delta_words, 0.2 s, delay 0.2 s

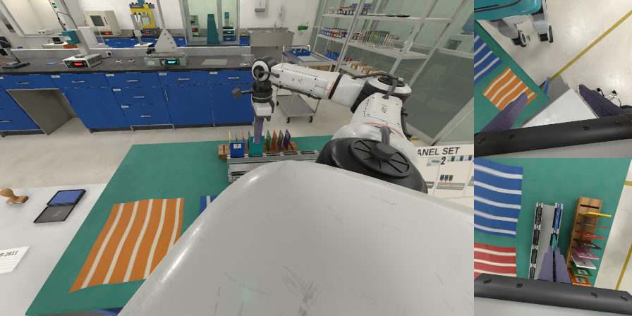R 81 393 546, 0 100 0, -8 0 100, 3. L -377 211 -79, 0 100 0, -47 0 -88, 128. Base. Head -62 42. Camera 549, 0 67 74, 100 0 0

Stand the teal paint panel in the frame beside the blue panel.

R down 11 near 1 close 3 L right 0 B500500500 E500500
